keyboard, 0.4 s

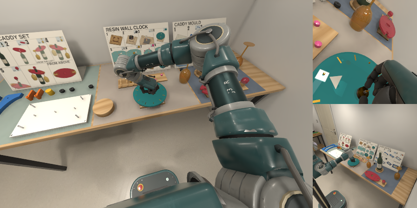R -37 452 424, 0 100 0, 99 0 17, 7, tips 17 31 106, 18 63 108, 6 43 66, -10 41 59, -21 41 54. Base. Head -14 53. Camera 493, 0 80 60, 100 0 0

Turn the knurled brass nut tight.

> e1 z3 thumb -2 -14 5 index -2 12 5 middle 0 0 2 ring 0 -2 1 little 0 -1 1
